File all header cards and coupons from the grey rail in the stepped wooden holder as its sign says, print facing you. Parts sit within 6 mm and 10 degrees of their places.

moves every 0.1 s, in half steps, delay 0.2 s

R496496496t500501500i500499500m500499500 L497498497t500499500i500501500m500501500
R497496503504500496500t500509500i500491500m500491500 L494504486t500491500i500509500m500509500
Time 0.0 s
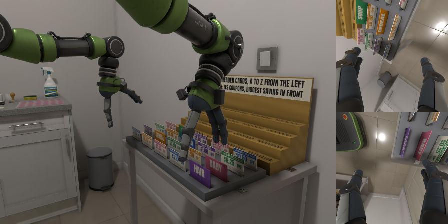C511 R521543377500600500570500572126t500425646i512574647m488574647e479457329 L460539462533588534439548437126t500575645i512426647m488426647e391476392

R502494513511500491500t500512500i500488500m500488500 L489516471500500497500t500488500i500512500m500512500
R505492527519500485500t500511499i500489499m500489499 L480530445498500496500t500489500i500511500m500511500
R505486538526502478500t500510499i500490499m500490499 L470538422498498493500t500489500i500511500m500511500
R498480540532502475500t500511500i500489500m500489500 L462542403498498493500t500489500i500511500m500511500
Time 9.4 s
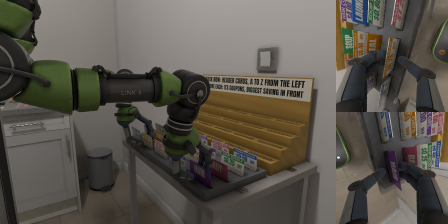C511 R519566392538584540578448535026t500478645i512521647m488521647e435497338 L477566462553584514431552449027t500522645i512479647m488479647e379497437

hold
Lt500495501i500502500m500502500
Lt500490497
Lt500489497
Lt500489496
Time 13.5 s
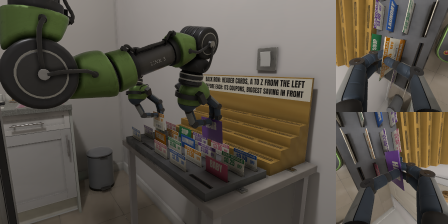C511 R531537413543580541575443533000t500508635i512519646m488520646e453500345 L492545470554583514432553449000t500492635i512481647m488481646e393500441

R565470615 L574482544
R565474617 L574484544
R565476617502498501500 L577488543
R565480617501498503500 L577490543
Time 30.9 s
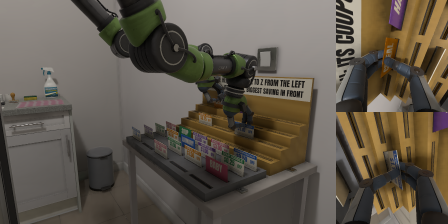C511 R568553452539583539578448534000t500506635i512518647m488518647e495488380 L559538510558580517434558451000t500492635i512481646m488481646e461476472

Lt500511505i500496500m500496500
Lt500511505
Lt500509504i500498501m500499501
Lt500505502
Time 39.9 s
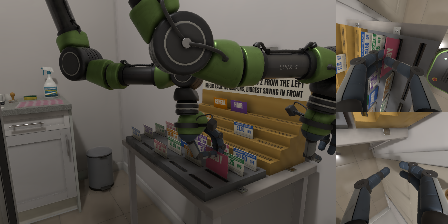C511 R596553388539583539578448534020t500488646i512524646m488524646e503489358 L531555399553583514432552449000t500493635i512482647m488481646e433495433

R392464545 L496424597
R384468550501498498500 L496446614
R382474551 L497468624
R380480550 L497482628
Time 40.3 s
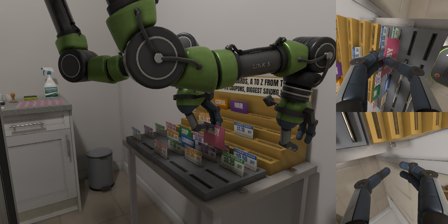C511 R580547395539583539578447534020t500488646i512524646m488524646e488496358 L531541414553583514432552449000t500493635i512482647m488481646e430496437

R380484550501500498500 L495494630502500501500
R380488550 L495502630
R380490550 L495510630
R380496550 L496516630
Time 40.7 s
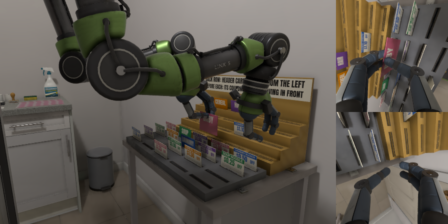C511 R560544404540583539577446535020t500488646i512524646m488524646e472499355 L531539435553584514431552449000t500493635i512482647m488481646e428497443

R380500550 L496520621
R382506551501498503500 L496518605
R383514549 L496514577
R384524548 L498508543
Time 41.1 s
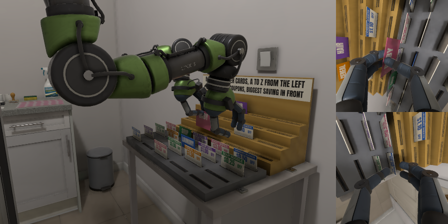C511 R543543412540583539577446534020t500488646i512524646m488524646e463500352 L530541454553584514431552449000t500493635i512482647m488481646e427497447

R392542545501500503500
R406564537
R433582528
R462588517
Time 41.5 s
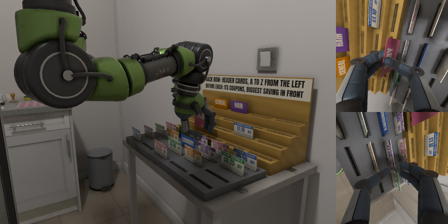C511 R522550421539583539578447535020t500488646i512524646m488524646e453500344 L530543462553584514431552449000t500493635i512482647m488481646e428497449

R486576508
R493556500
R494534499
hold
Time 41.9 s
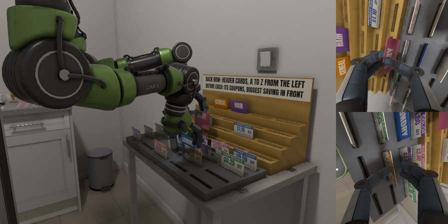C511 R518563423539584539578448535020t500488646i512524646m488524646e453500342 L530543462553584514431552449000t500493635i512482647m488481646e428497449

hold
R497500498
hold
hold
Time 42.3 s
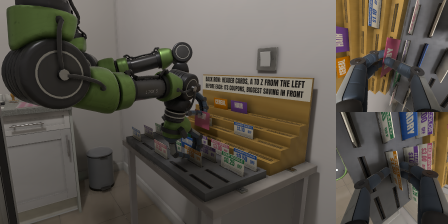C511 R517566423538583540578448535020t500488646i512524646m488524646e453500342 L530543461553584514431552449000t500493635i512482647m488481646e428497449

hold
hold
R499500497
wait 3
Rt500509497i500496500m500495500 L498500499
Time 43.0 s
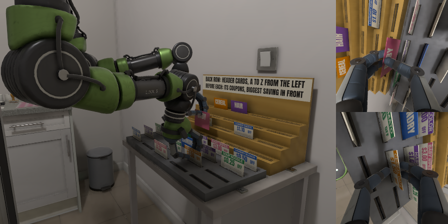C511 R517566422538583540578448535020t500488646i512524646m488524646e453500342 L530543461553584514431552449000t500493635i512482647m488481646e428497449

Rt500511495
Rt500511495i500496500
Rt500510494
Rt500509494
Rt500507496
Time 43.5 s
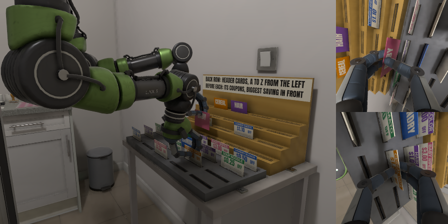C511 R517566422538583540578448535004t500499641i512520646m488520646e453500342 L530543461553584514431552449000t500493635i512482647m488481646e428497449

hold
Rt500504498
Rt500505498i500499500
Rt500506498i500498501
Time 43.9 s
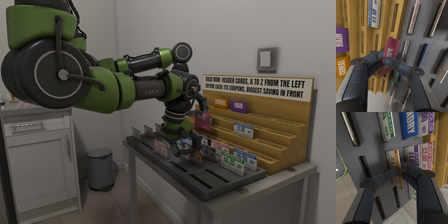C511 R517566422538583540578448535000t500507636i512520646m488520647e453500342 L530543461553584514431552449000t500493635i512482647m488481646e428497449

Ri500497500m500498500
Ri500495500m500496500
Rt500501498i500494498m500494499
Rt500500498m500493499
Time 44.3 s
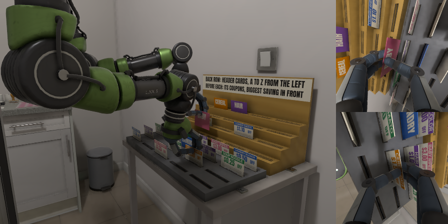C511 R517566422538583540578448535000t500510636i512521648m488522647e453500342 L530543461553584514431552449000t500493635i512482647m488481646e428497449

R500482500 L500488512
R500452500 L504472533501500498500
R500418507 L511452560503500495500
R503396523 L516434584506498490500
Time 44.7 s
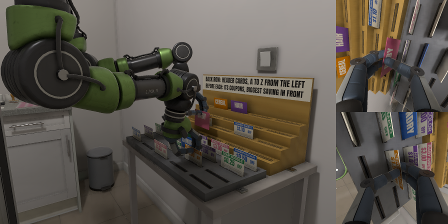C511 R517564422538583540578448535000t500508636i512519647m488519647e453500342 L530542462553584514431552449000t500493635i512482647m488481646e428497449

R506396550 L519426602508498486500
R512412579 L520424612508496486500
R516438602 L521424617508498486500
R520462619 L521428617507498488500
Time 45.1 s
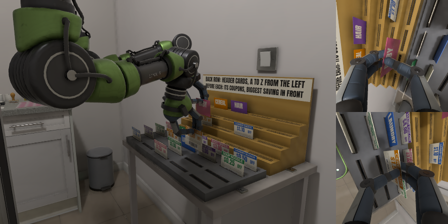C511 R518547429539583540578448535000t500508636i512519647m488519647e457500346 L534530479559579518436559451000t500493635i512482647m488481646e432495454

R521482626 L522432620506498490500
R521496631 L524438621505498491500
R522508629 L523446623
R520516628 L523456627
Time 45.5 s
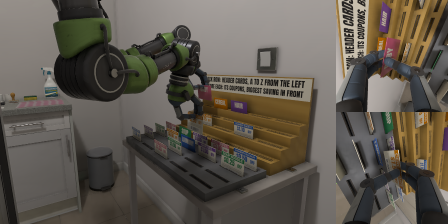C511 R522542447538584539578448535000t500508636i512519647m488519647e465500358 L538520497563575521439564452000t500493635i512482647m488481646e437493459

R521522626 L524476628500500504500
R521526626 L524506628497502510500
R522532624 L523542611493504512500
R519538621 L516576584493502512500
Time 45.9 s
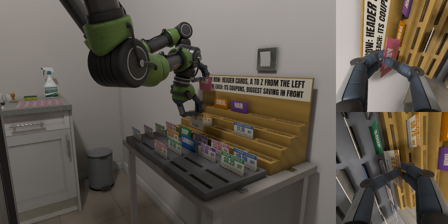C511 R526546472539584539578448535000t500508636i512519647m488519647e476494381 L543514521562576520439563452000t500493635i512482647m488481646e448484473

R516540602 L509588552495502509500
R512538574 L502582524
R506530541 L499558506
R503516515
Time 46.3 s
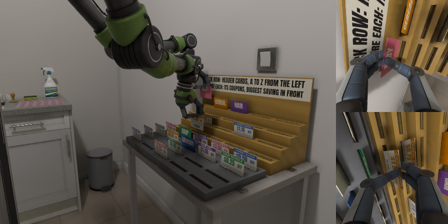C511 R530553491539584539578448535000t500508636i512519647m488519647e483484398 L546528533558580516435558451000t500493635i512482647m488481646e454477482

hold
hold
hold
hold
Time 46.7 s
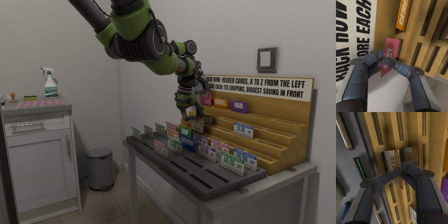C511 R530555493538583539578448535000t500508636i512519647m488519647e484481401 L545532533558580517435558451000t500493635i512482647m488481646e454477482

hold
hold
hold
R500498496
L499498495
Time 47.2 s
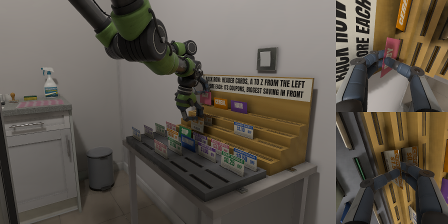C511 R530555493538583539578448535000t500508636i512519647m488519647e485481401 L545532533558580517435558451000t500493635i512482647m488481646e454477482

hold
R499498497
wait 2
R500498496 L499500497
R501500494 L502504497
R503502495 L502512497
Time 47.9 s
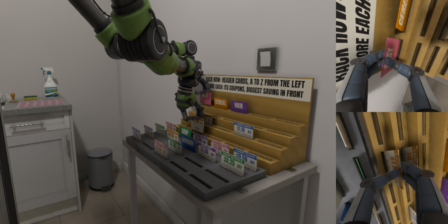C511 R530555493538583539578448535000t500508636i512519647m488519647e485481401 L545532533558580517435558451000t500493635i512482647m488481646e454477481

R502506497 L502518497
R499512497 L499524497
R499518497 L499526497
R498524496 L499518497
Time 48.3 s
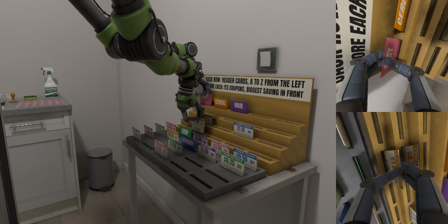C511 R531556493538584539578448535000t500508636i512519647m488519647e485481401 L546535533558580517435558451000t500493635i512482647m488481646e454476482

R498524496 L498510496
R498518496
hold
R499502497
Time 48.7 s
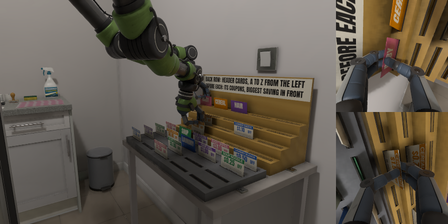C511 R531561493538584539578448535000t500508636i512519647m488519647e485480402 L546538533558580517435558451000t500493635i512482647m488481646e455476482

hold
hold
hold
Lt500510506i500496500m500496500
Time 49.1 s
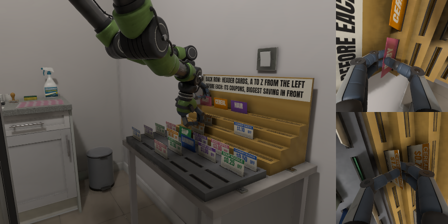C511 R531561493538583539578448535000t500508635i512519647m488519647e486480403 L546538533558580517435558451000t500493635i512482647m488481646e454476482

Li500496499m500496499
Lt500510506
Lt500511505i500496500m500496500
Lt500511505
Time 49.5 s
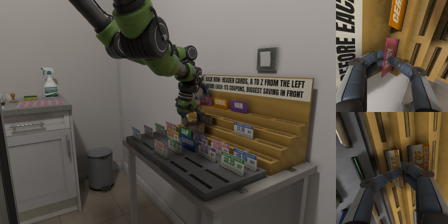C511 R531561493538583539578448535000t500508635i512519647m488519647e486480403 L546538533558580517435558451005t500501640i512479646m488479646e454476482

Lt500509504m500498501
Lt500504502
hold
hold
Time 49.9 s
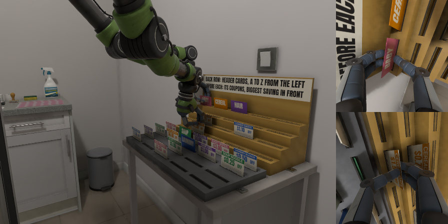C511 R531561493538583539578448535000t500508635i512519647m488519647e486480403 L546538533558580517435558451020t500513646i512476646m488475647e454476482

Rt500490506i500504500m500504500
Ri500504499m500504499
Rt500490506
Rt500489505i500504500m500504500
Rt500489504
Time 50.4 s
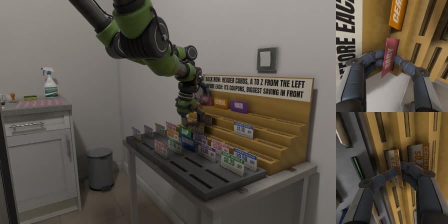C511 R531561493538583539578448535005t500500640i512522646m488521647e486480403 L546538533558580517435558451020t500513646i512476646m488475647e454476482

Rt500491503m500502500
hold
Rt500499501
hold
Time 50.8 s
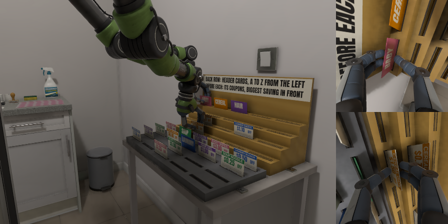C511 R531561493538583539578448535019t500488645i512525646m488524647e486480403 L546538533558580517435558451020t500513646i512476646m488475647e454476482

hold
R500468496 L499468497
R500442488 L495444492
R507430453 L477442468
